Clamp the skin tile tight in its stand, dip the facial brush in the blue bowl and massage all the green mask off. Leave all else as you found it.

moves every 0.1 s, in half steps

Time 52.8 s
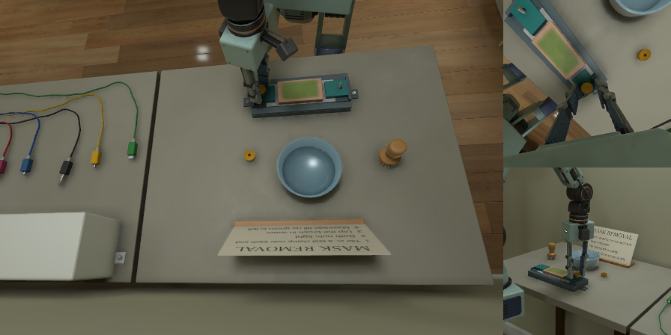C570 R487633342500600500469500405036e501500401

R500500500500392500500
R500500500500392500500
R500500500500392500500
R500500500500396500500
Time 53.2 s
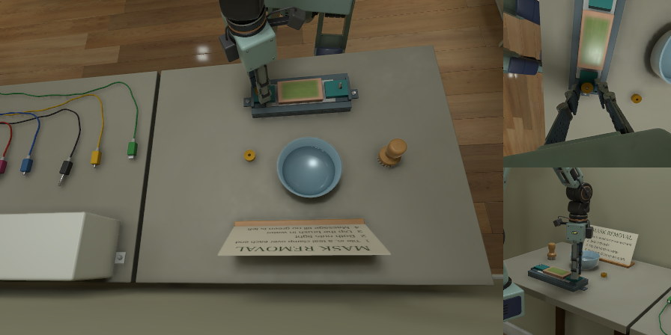C570 R487633342500600500548500412036e499500401

R500502500500412500500
R500500500500440500480
R500500500500490500500
R500500500500538500500
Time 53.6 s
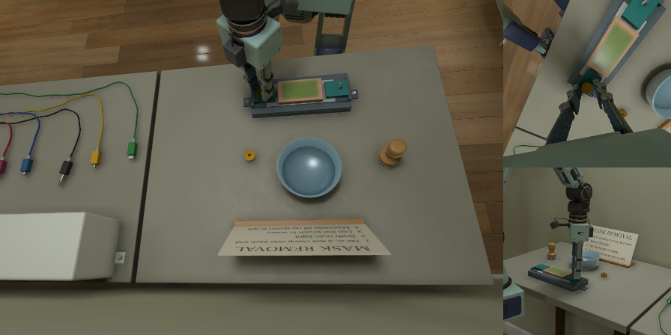C570 R487633342500600500570500428025e499500401

R500500498500576500500
R500500500500598500500
R500500500500606500500
R500500500500610500500
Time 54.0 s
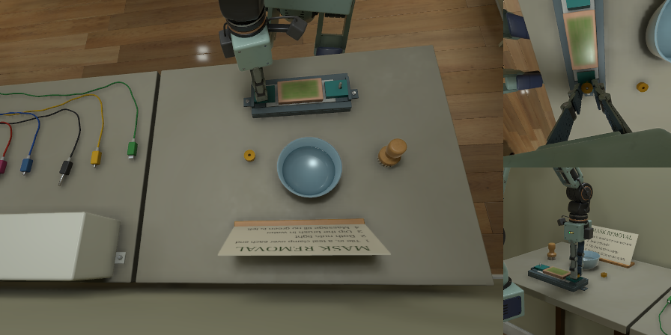C570 R487633342500600500504500400024e500500401

R500500500500610502500
R500500500500608502500
R500500500500606500500
R500500500500608500500
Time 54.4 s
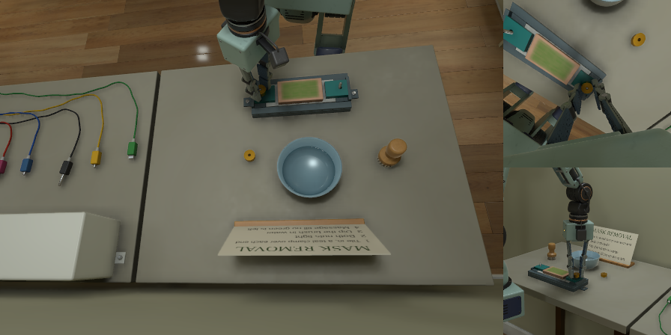C570 R487633342500600500438500422024e501500400

R500500498500610500500
R500500498500608502490
R500500498500606502500
R500500498500608502500
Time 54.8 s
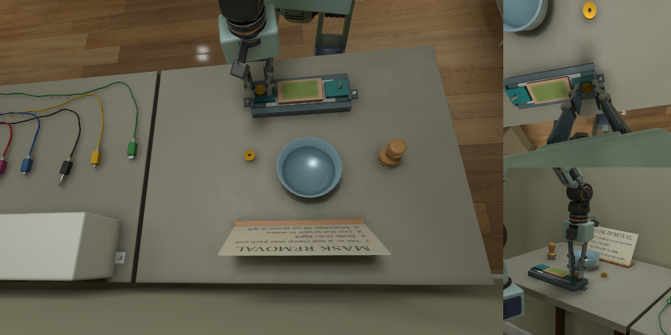C570 R487633342500600500400500503024e502500400

R500500498500610502500
R500500498500608502500
R500500498500608502500
R500500498500608502500
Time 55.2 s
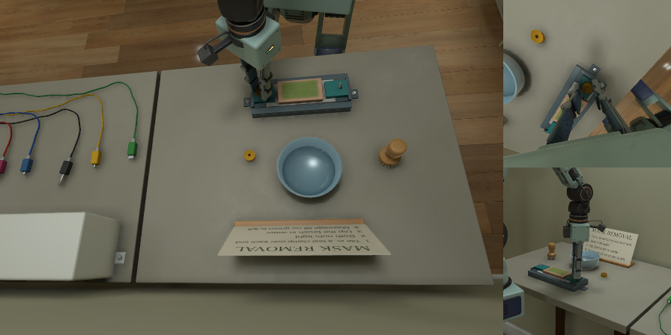C570 R487633342501600500434501575024e504500399

R500500498500606502500
R500500498500608502500
R500500498502610502500
R500500498502608502500
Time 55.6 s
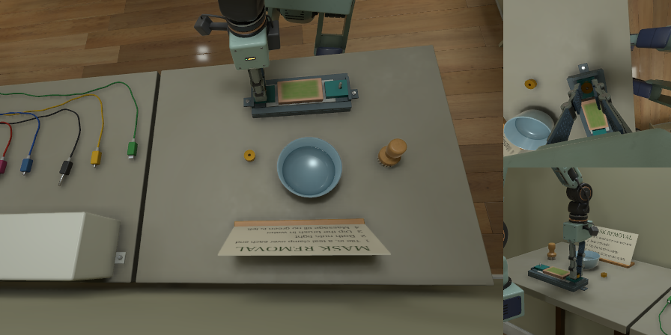C570 R487633342500600500510500600024e505500399

R500500498500608502500
R500500498500608502500
R500500498500608502500
R500500498500606502500
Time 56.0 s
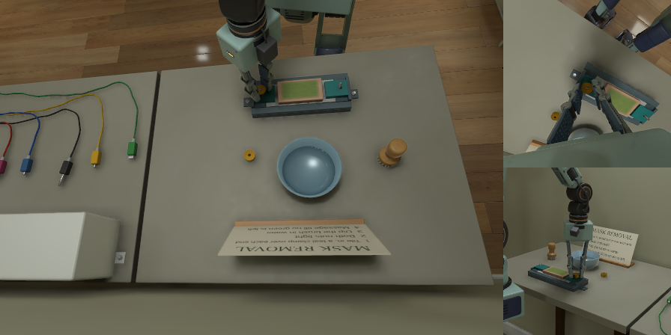C570 R487633342500600500579500561024e507500399

R500500498500588502500e515500495
R500500498500564502500
R500500498500536502500
hold
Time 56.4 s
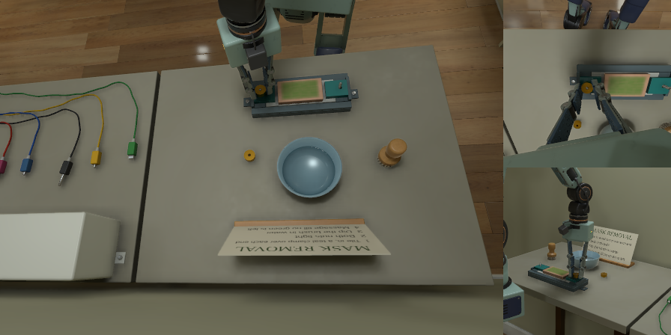C570 R487634342500600500597500525024e509500398

hold
R500500498498474500512
R500500498498446500500
R500500500500418500500
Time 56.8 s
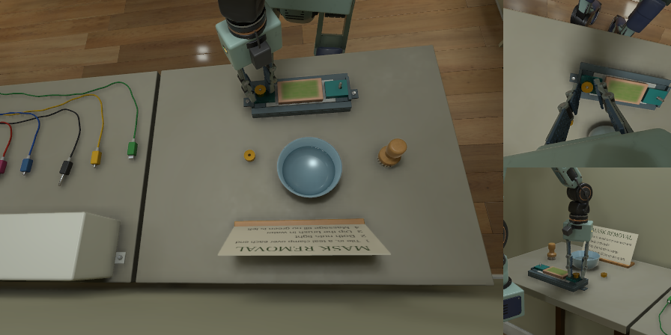C570 R487634341500600500587500549037e508500398

R500500502500400500500
R500500502500392500500
R500500502500394500500
R500500500500394498500
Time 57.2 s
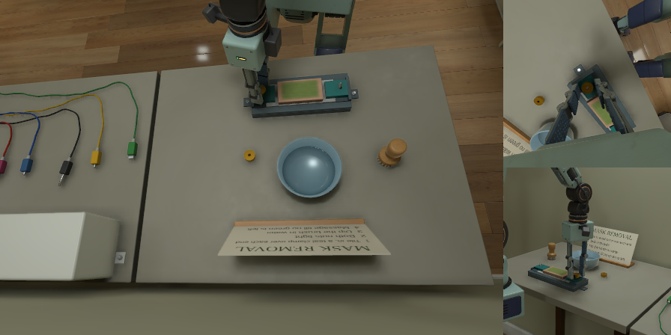C570 R487633342500600500534500594036e507500399

R500500500500392498500
R500500500500392500500
R500500500500392500500
R500500500500392500500
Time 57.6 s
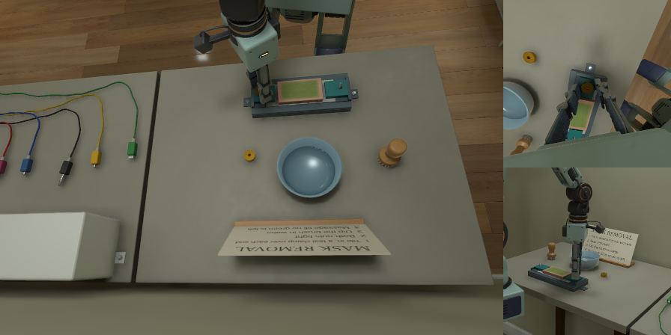C570 R487633342500600500446500584036e505500399

R500500500500392500500
R500500500500392498500
R500500500502392498500
R500500500500392500500
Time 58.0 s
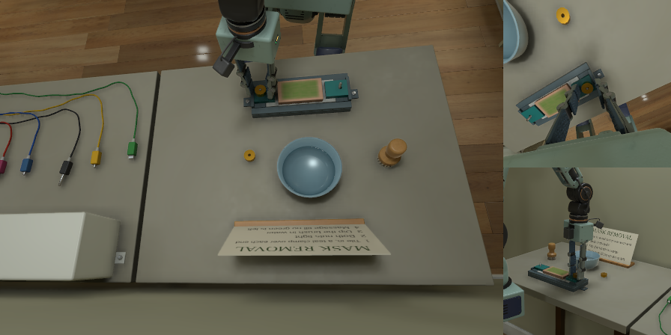C570 R487633342500600500402500518036e503500400

R500500500500392500500
R500500502500392500500
R500500500500392500500
R500500500500394498500
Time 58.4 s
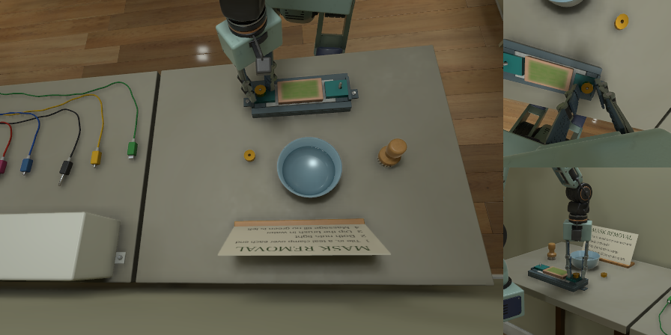C570 R487633342500600500414500449036e502500400

R500500500500392498500
R500500500500390500500
R500500500500392500500
R500500500500394500500
